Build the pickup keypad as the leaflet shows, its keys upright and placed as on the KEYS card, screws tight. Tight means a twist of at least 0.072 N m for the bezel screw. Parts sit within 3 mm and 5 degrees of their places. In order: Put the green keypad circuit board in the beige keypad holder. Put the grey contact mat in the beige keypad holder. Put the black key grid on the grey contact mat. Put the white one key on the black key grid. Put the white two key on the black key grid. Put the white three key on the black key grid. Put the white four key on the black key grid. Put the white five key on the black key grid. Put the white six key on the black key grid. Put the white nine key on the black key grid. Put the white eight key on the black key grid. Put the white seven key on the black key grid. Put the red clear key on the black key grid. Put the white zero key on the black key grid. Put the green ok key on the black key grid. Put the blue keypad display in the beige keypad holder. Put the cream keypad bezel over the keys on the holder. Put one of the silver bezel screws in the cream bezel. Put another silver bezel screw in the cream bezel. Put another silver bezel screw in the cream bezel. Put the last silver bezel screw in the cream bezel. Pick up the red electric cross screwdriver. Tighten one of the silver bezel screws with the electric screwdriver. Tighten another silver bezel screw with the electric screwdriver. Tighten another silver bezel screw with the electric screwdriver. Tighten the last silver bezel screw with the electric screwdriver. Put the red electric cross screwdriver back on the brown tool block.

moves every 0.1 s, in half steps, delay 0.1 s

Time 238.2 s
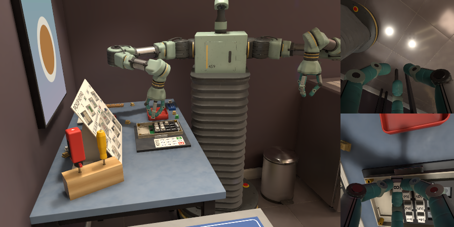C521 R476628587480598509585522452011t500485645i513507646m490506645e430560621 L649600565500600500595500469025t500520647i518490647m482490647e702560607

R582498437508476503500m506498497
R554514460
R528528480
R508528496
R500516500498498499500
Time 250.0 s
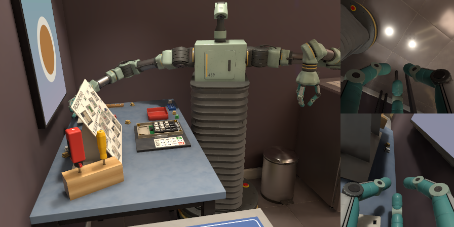C521 R372627600494524403400497505024t500480646i517510646m483510647e430593697 L649612565500600500595500469025t500520647i518490647m482490647e702572607

hold
hold
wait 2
Re496494495
Re493480495
Re490470493
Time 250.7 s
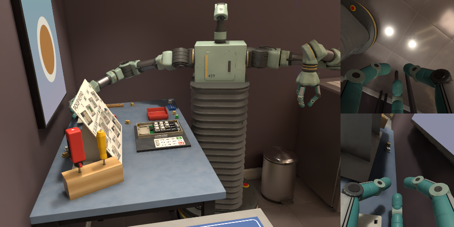C521 R373628600494524403400497505024t500480646i517510646m483510647e430593697 L649612565500600500595500469025t500520647i518490647m482490647e702572607

Re490468493
Re490466490
Re487464486
Re489466488
Re489466485
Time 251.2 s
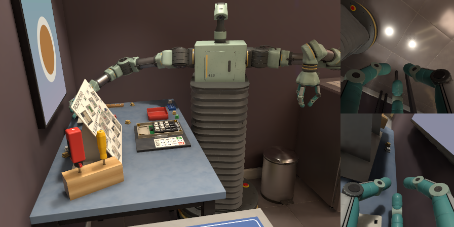C521 R373628600495524403400497505024t500480646i517510646m483510647e429587696 L649612565500600500595500469025t500520647i518490647m482490647e703572607

Re490470486
R502496501e491468484
Re493472485
Re491470482
Re492474483
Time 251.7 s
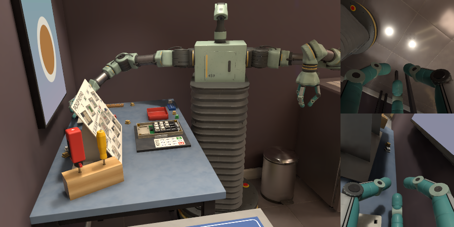C521 R372628600494524403400497505024t500480646i517510646m483510647e427580693 L649612565500600500595500469025t500520647i518490647m482490647e703572607

Re490472479
L502498501
Re492476480
Re494480481 Le499506494
Re493478478 Le499506494
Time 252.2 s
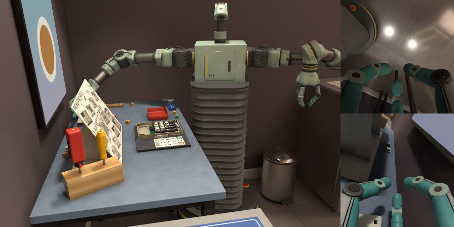C521 R372628600495524403400497505024t500480646i517510646m483510647e425575690 L649612565500600500595500469025t500520647i518490647m482490647e703572607

Re495482479 Le499508494
Re495482479 Le501504496
hold
R501498498t500495500i504502500m496503500e495486479 Le501502496
R499500480t500492500i507504500m493504500e494498469
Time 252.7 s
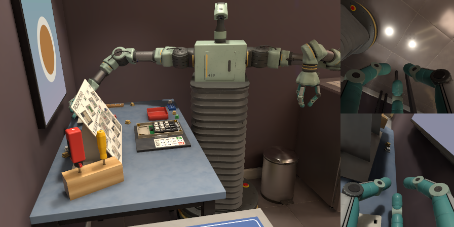C521 R372628600494524403400497505024t500480646i517510646m483510647e424571686 L649612565500600500595500469025t500520647i518490647m482490647e702573607

R496504456e491508457
R493508432498500499500
R491508418
R490506416
R493506415
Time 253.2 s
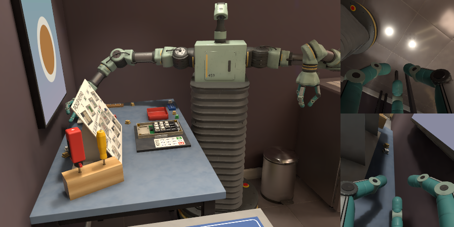C521 R371629589495524403400497505039t500472646i524514646m476514647e422574675 L649612565500600500595500469025t500520647i518490647m482490647e702573607

R498502418
R504500420
R509498424501500503500
R512498426
R514498427501498506500
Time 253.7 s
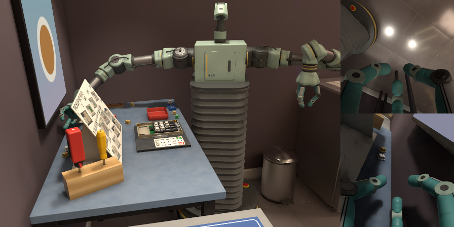C521 R370630573495524403400497505040t500472646i524514646m476514647e421579666 L649612565500600500595500469025t500520647i518490647m482490647e702573607

R514498427503498507500
R516498428506496509500
R517498429506494512500
R520502432510492514500
R521506434512490518500
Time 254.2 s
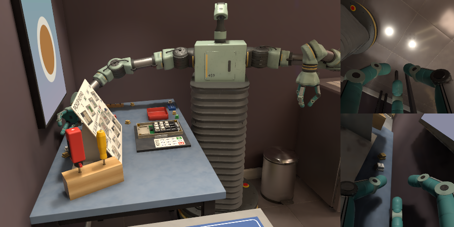C521 R373631558496526404400492502040t500472646i524514646m476514647e422583656 L649612565500600500595500469025t500520647i518490647m482490647e702573607

R522508440514490522500
R522510447516490523500
R521510456516490523500
R519510462514490522500
R513506475510492514500
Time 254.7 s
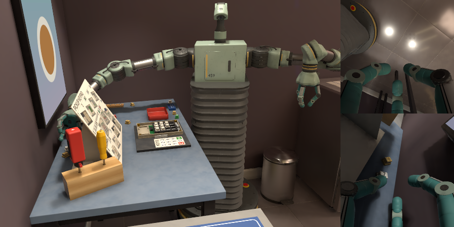C521 R376634545499536407403478493040t500472646i524514646m476514647e423584646 L649612565500600500595500469025t500520647i518490647m482490647e702573607

R506502487506496509500
hold
hold
hold
hold
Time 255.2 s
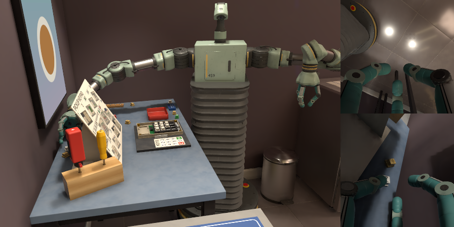C521 R378635542499540408405472489040t500472646i524514646m476514647e424584642 L649612565500600500595500469025t500520647i518490647m482490647e702573607

hold
R506500495504496505500
R512506486506494512500
R516508480509492516500
R516510477509492516500
R515510479508492513500
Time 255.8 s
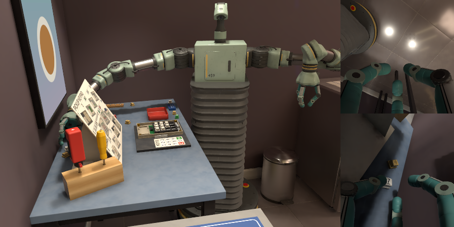C521 R379636539500543410407467485040t500472646i524514646m476514647e424584641 L649612565500600500595500469025t500520647i518490647m482490647e702573607

R511510481509494511500
R510508482508494510500
R509508484506494509500
R506506492505496506500
R505502496
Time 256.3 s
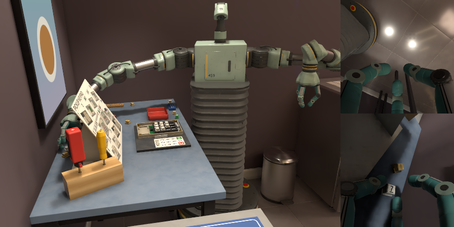C521 R381639535501548412410461478040t500472646i524514646m476514647e426584635 L649612565500600500595500469025t500520647i518490647m482490647e702573607

hold
hold
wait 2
R503494502499498504500t500507500i494496500m508496500
R503494502498496506500t500511501i490494501m511494500
Rt500511501
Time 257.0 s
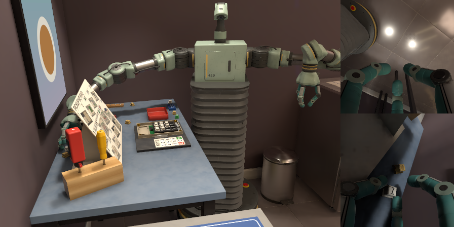C521 R381640535501549413411460477033t500476646i522513646m479512647e426584634 L649612565500600500595500469025t500520647i518490647m482490647e702573607

Rt500502499i496498498m504497498
Rt500508496i490494494m511493494
Rt500513493i485491491m517489490
Rt500515493i485491491m517489490
Rt500515493m513487491
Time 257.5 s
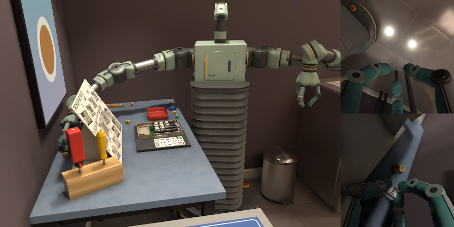C521 R381640535501549413412458476010t500483646i506503641m490511645e426584634 L649612565500600500595500469025t500520647i518490647m482490647e702573607

Rt500507497i500500501m506491496
Rt500507497i499501501m505491496
R501492506498502499500i500502502m504491497
R499488509496504495500i499501500m505491496
R496484517495506489500t500508496i497500499m506490495
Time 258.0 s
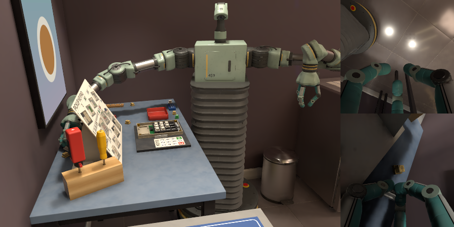C521 R382639535501548413412459476002t500487644i504500640m495509643e426584634 L649612565500600500595500469025t500520647i518490647m482490647e702573607

R491484523493508485500t500502500i502503502m501495499
R491484528490510483500t500500501i504504504m499497501
R490484529488510482500t500495503i509507506m492502503
R489484526490510483500
R489484524491508484500i505504503
